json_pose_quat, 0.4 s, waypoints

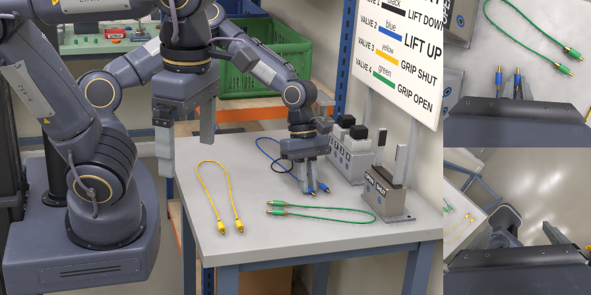R 182 -431 330, 0 0 -100, -60 -80 0, 110. L 540 -12 15, 5 -34 -94, -99 -15 0, 13. Base. Camera 66 -1150 663, 20 89 -41, 98 -22 1
{"right": {"position": [0.182, -0.431, 0.330], "rotation": [0.000, 0.948, -0.317, -0.001], "gripper": 0.110}, "left": {"position": [0.540, -0.012, 0.015], "rotation": [0.114, 0.748, -0.641, 0.132], "gripper": 0.013}, "base": [0.000, 0.000, 0.000]}

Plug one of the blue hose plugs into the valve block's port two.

{"left": {"position": [0.546, -0.001, 0.069], "rotation": [0.104, 0.791, -0.587, 0.142], "gripper": 0.000}}
